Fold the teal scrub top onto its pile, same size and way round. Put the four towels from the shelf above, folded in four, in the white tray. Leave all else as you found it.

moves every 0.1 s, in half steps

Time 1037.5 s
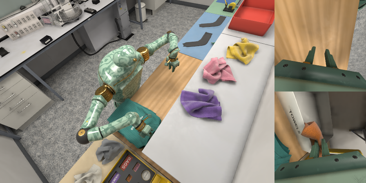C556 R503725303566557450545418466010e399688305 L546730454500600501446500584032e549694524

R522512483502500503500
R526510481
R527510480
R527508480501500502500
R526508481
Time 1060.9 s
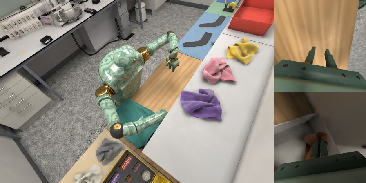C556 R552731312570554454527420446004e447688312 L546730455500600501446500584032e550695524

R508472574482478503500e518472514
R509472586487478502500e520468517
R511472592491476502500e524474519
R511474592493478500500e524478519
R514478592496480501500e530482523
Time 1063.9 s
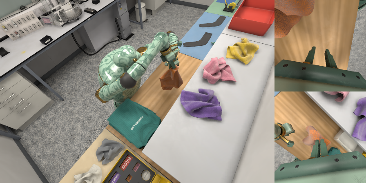C556 R538669406538592487524477406004e468644367 L546730455500600501446500584032e550695524

R492472506508518504500
hold
hold
hold
R498498501
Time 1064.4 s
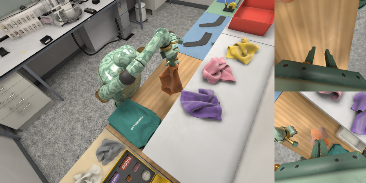C556 R537666407535593487516481403004e467643371 L546730454500600501446500584032e550695524

R498498501502502499500
hold
hold
hold
hold
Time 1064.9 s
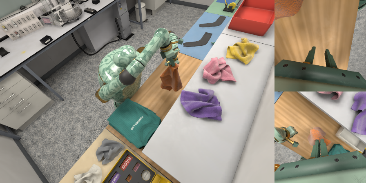C556 R537666407536593488516481403004e467643370 L546730455500600501446500584032e550695524

hold
hold
hold
hold
hold
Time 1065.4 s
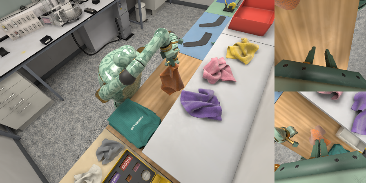C556 R537666407536593488516481403004e467643370 L546730455500600501446500584032e550695524

hold
hold
hold
hold
hold
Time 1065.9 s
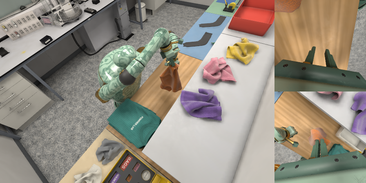C556 R537666407536593488516481403004e467643370 L546730455500600501446500584032e550695524

hold
hold
hold
hold
hold
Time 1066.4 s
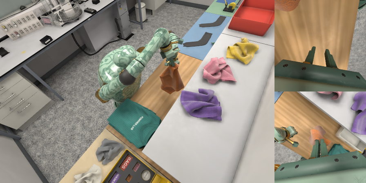C556 R537666407536593488516481403004e467643370 L546730455500600501446500584032e550695524

hold
hold
hold
hold
hold
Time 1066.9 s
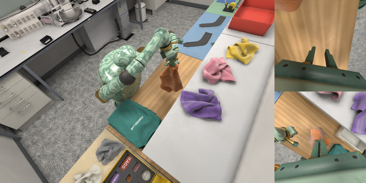C556 R537666407536593488516481403004e467643370 L546730455500600501446500584032e550695524

hold
hold
hold
hold
hold
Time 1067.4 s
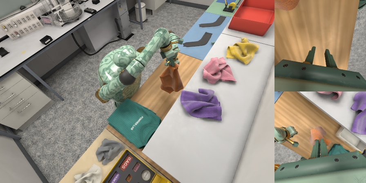C556 R537666407536593488516481403004e467643370 L546730455500600501446500584032e550695524

hold
hold
hold
hold
hold
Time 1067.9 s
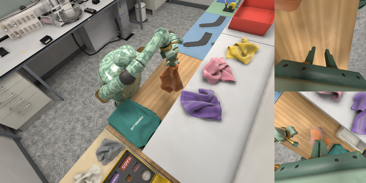C556 R537666407536593488516481403004e467643370 L546730455500600501446500584032e550695524

hold
hold
hold
hold
hold
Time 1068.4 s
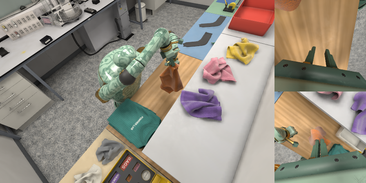C556 R537666407536593488516481403004e467643370 L546730455500600501446500584032e550695524

hold
hold
hold
hold
hold
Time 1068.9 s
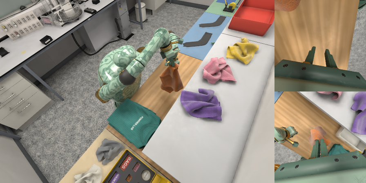C556 R537666407536593488516481403004e467643370 L546730455500600501446500584032e550695524

hold
hold
hold
hold
hold
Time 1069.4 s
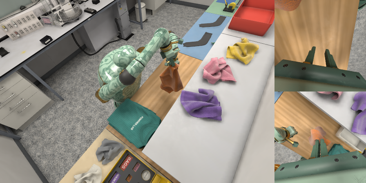C556 R537666407536593488516481403004e467643370 L546730455500600501446500584032e550695524

hold
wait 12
R499498498
B499501500
R499498496
R498498494 B498502500
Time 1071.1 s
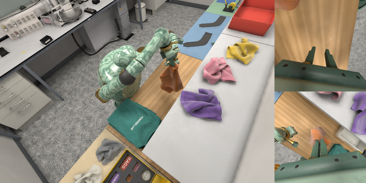C556 R537666407536593488516481403004e467643370 L546730455500600501446500584032e550695524

R497500492 B498503500
R498500491 B497504500
R498498491 B497505500
R499498488 B497505500
R498498487 B496505500
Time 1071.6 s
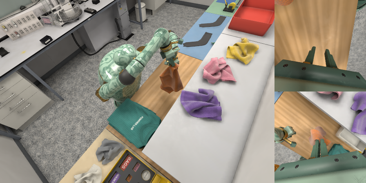C556 R537666407536593488516481403004e466643371 L546730457500600501446500584032e550695527

R498498484 B495506500
R498498484 B495507500
R499498486 B495508500
R500500480 B494508500
R499498478 B494508500
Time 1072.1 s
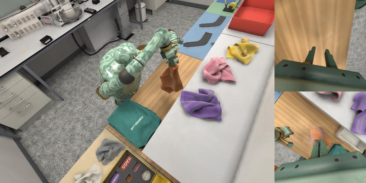C556 R537666407536593488516481403004e466643372 L546730461500600501446500584032e550695531

R496498478 B493509501
R498498477 B493510501
R499498476 B492510500
R499498476 B492511500
R497500472 B492511500
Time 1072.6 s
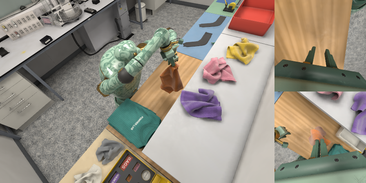C556 R537666407536593488516481403004e464643374 L546730469500600501446500584032e550695538

R497498472 B492511500
R498498471 B491512500
R497498470 B491513500
R498498471 B491513500
R500498470 B491513500
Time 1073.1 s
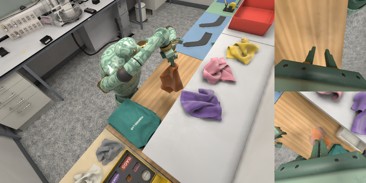C556 R537666407536593488516481403004e463644377 L546730476500600501446500584032e550695546

R498498467 B490513500
R498498467 B490513501
R498500467 B490514501
R498500467 B490514500
R499498466 B489514500
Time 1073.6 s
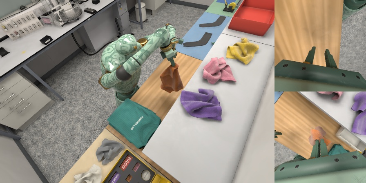C556 R537666407535593488516481403004e461645380 L546730486500600501446500584032e550695555

R497496465 B489514500
R498498467 B490514500
R499500466 B490514500
R501500464 B489515500
R497498465 B489515500
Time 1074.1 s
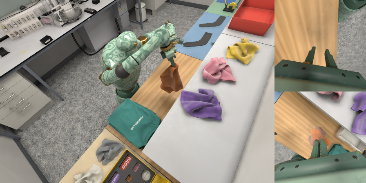C556 R537666407535593488516481403004e459645386 L546730495500600501446500584032e550695564

R496496468 B489515501
R498498464 B490514501
R500500463 B490514500
R499500466 B490514500
R498498467 B489514500
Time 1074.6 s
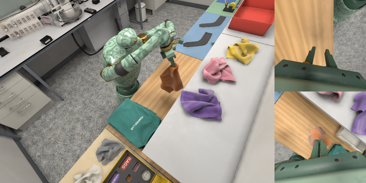C556 R537666407535593488516481403004e457647391 L546730505500600501446500584032e550695574

R497496470 B490514500
R498498467 B490514500
R499500466 B490513500
R499498468 B490513500
R496496471 B491513501
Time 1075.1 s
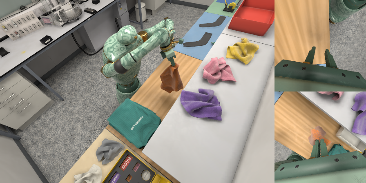C556 R537666408535593488516481403004e455647397 L546730514500600501446500584032e550695583

R498498471 B491512501
R501500472 B491512500
R498498471 B492512500
R497498472 B492511500
R498500474 B492510500
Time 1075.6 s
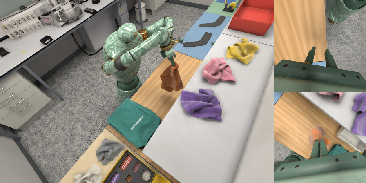C556 R537665408536593488516481403004e455648403 L547730521500600501446500584032e550695591

R498498474 B492510500
R498498477 B493510500
R500500480 B493510500
R500500480 B494509500
R497498480 B494508500
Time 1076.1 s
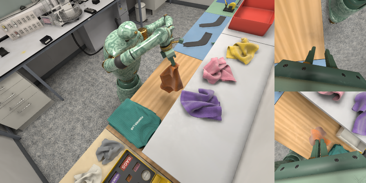C556 R537666408535593488516481403004e454649409 L547730528500600501446500584032e550695597

R497498482 B494507500
R498498484 B495507500
R499498486 B496507501
R499498486 B496506501
R499498488 B496505500
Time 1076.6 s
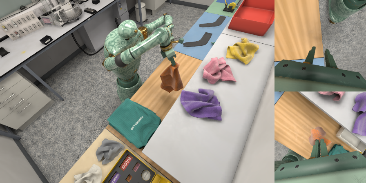C556 R537666408535593488517481403004e455649413 L547730532500600501445500584032e550695602

R497496490 B496504500
R498498491 B497504500
R498500494 B498503500
R499500496 B499502500
R498500494 B499502500
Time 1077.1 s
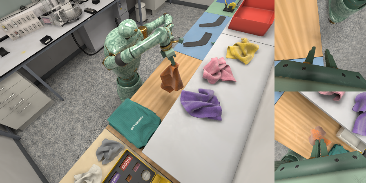C556 R537666408535593488516481403004e454650415 L547730535500600501445500584032e550695604

R498498497
hold
hold
hold
hold
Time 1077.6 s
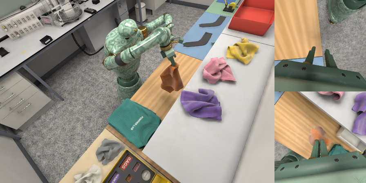C556 R537666408535593488516481403004e454650415 L547730535500600501445500584032e550695605

hold
hold
hold
hold
hold
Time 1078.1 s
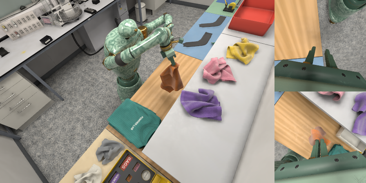C556 R537666408535593488516481403004e454650415 L547730535500600501445500584032e550695605

hold
hold
hold
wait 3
R500498500499498498500
R507502500490490497500
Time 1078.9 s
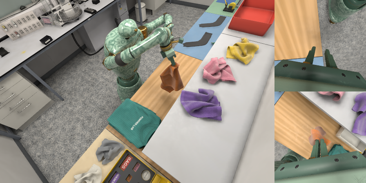C556 R537666408535593488517481403004e454650415 L547730535500600501445500584032e550695605

R513506498480482497500
R519506498475478496500
R520506497474476495500
R520506497474474495500
R520506497475476494500
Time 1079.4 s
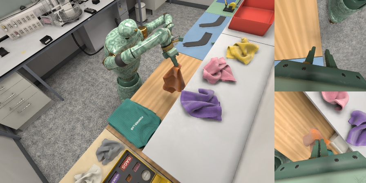C556 R542668407542587476534460415004e454651414 L547730535500600501445500584032e550695605

R520506497475476494500
R519506498474476495500
R519506498474476495500
R520506500475476496500
R518510501475476496500
